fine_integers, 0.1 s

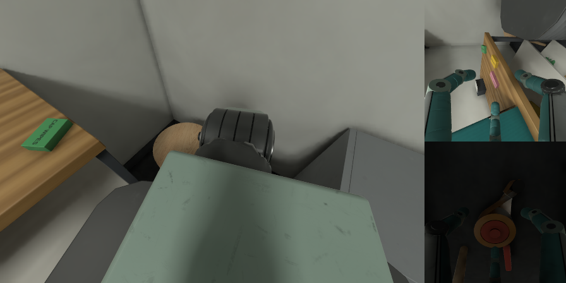R -8 -438 98, 0 0 -100, 64 77 0, 104, tips 0 -61 149, 51 30 149, -52 30 149. L 331 211 902, 23 -88 -42, -58 22 -78, 79, tips 0 48 147, 41 -23 146, -41 -24 147. Base. Head -75 54. Camera 41 -70 1047, 15 -56 -81, -96 -27 0
-769,-43849,9786,10754,29486,-27,10400,0,-6069,14919,5149,2995,14882,-5190,2957,14879,33121,21061,90170,9687,-23411,16003,7888,0,4764,14688,4097,-2348,14634,-4111,-2371,14669,0,0,0,-13015,9512

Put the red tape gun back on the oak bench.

-762,-43825,9779,10760,29484,-23,14210,0,-8369,14619,7149,4095,14682,-7090,4057,14679,33123,21075,90162,9687,-23409,16000,7952,0,4787,14690,4087,-2325,14638,-4128,-2333,14673,4,-1,2,-13004,9509
